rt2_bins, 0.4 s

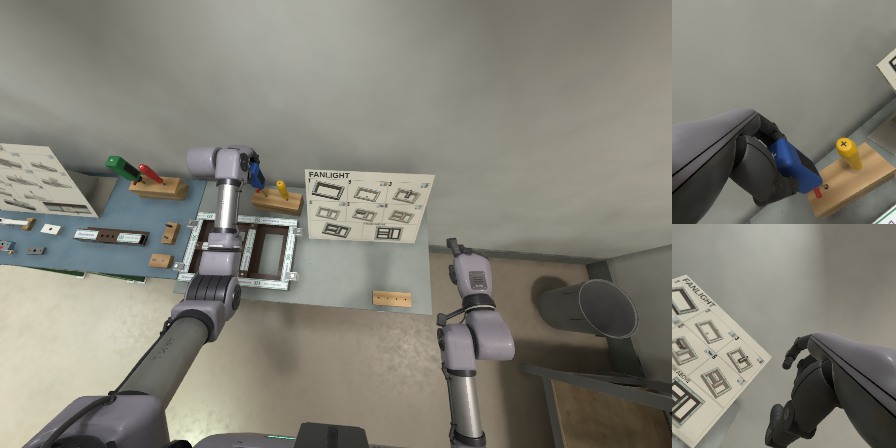R 402 -293 296, 61 -6 -79, 79 14 60, 31, tips 15 14 110, 24 78 111, 5 43 74, -11 40 66, -27 38 60. L 649 317 247, 1 0 -100, -99 11 0, 36, tips 14 -22 124, 23 -73 126, 5 -74 126, -12 -66 122, -32 -67 109. Base. Camera 216 4 944, 36 3 -93, 8 -100 0

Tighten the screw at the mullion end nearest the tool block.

0 128 128 128 128 128 128 172 128 128 128 128 128 128 128 128 128 128 128 128 128 128 128 93 138 153 128 128 128 199 128 128 128 128 128 128 128 128 128 128 128 128 128 128 128 128 128 128
